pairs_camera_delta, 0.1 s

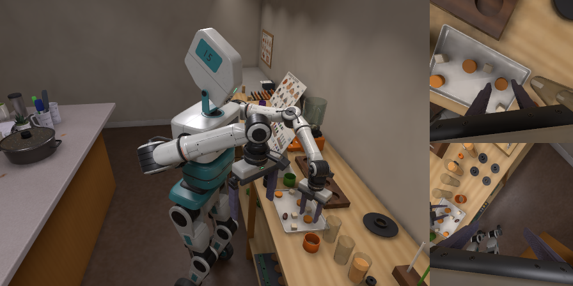R 113 186 797, 2 86 51, -83 30 -47, 128. L 418 323 1184, 2 86 51, 66 38 -65, 57. Base. Camera 932, -2 -86 -51

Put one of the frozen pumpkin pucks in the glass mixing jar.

R: position x=+0 y=+0 z=+0 | L: position x=+0 y=+11 z=+6 rotation rx=-0.2 ry=+0.1 rz=-0.1 | base forward=+0 left=+0 turn_left=+0.0
